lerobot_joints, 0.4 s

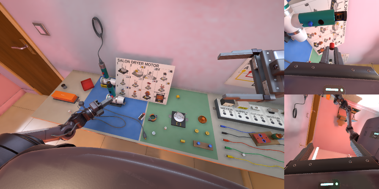R joints 13 74 12 121 -53 59 -131, 380 -161 554, -5 98 -19, -93 -11 -34, 110. L joints -24 75 -37 105 38 23 -43, 441 291 194, 85 -52 -10, 0 -20 98, 13. Torso joints 855. Base. Camera 123 19 756, 58 12 -81, 21 -98 0
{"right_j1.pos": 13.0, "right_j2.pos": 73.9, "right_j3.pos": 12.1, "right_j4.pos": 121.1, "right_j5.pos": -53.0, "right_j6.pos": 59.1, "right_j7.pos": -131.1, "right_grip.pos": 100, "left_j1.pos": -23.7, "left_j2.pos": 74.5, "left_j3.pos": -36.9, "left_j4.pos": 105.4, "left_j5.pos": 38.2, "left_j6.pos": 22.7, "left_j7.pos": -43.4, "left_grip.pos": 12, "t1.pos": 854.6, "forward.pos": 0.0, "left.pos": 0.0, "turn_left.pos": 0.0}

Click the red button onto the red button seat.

{"right_j1.pos": 12.8, "right_j2.pos": 74.1, "right_j3.pos": 11.9, "right_j4.pos": 120.4, "right_j5.pos": -53.1, "right_j6.pos": 59.7, "right_j7.pos": -131.7, "right_grip.pos": 100, "left_j1.pos": -23.3, "left_j2.pos": 74.3, "left_j3.pos": -36.9, "left_j4.pos": 105.7, "left_j5.pos": 37.7, "left_j6.pos": 22.3, "left_j7.pos": -43.8, "left_grip.pos": 7, "t1.pos": 854.6, "forward.pos": -26.2, "left.pos": 45.3, "turn_left.pos": 0.0}
